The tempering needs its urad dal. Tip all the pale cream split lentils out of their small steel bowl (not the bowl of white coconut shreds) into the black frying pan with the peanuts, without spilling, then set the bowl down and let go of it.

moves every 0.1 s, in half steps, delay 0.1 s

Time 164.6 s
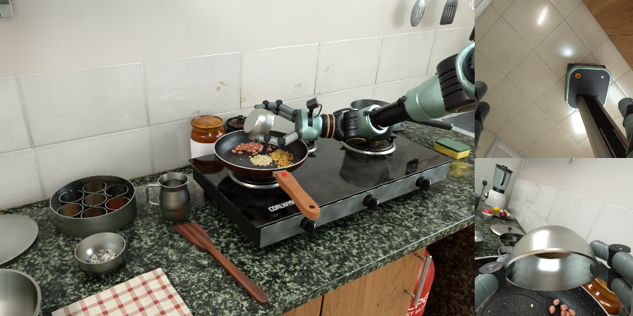C527 R516598480400498500501457590075t500452645i512543647m488545646e605553422 L461553234500600500525500597126t500575645i512426647m488426647e519455196

R501498496
R503496494
R503496494
hold
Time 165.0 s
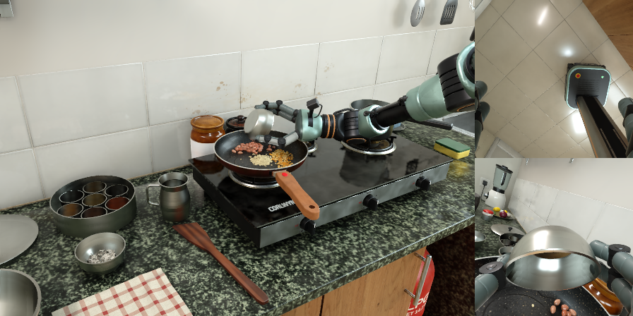C527 R517598479400498500501457590075t500452645i512543647m488545646e605553422 L461553234500600500525500597126t500575645i512426647m488426647e519455196

hold
hold
hold
hold
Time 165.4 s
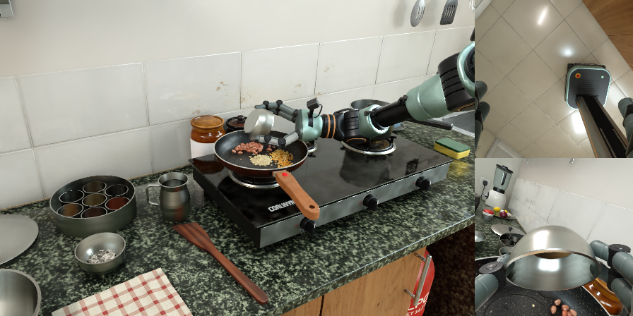C527 R516598479400498500501457590075t500452645i512543647m488545646e605553422 L461553234500600500525500597126t500575645i512426647m488426647e519455196

hold
hold
hold
hold
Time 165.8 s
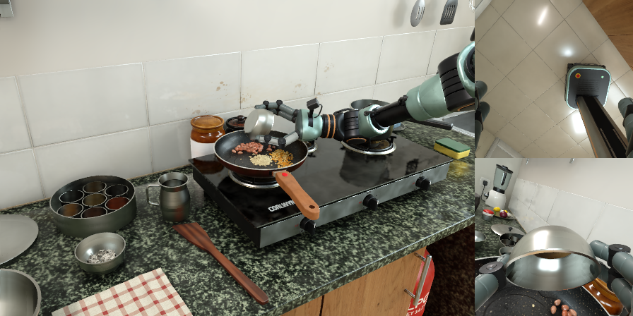C527 R516598479400498500501457590075t500452645i512543647m488545646e605553422 L461553234500600500525500597126t500575645i512426647m488426647e519455196

hold
hold
hold
hold
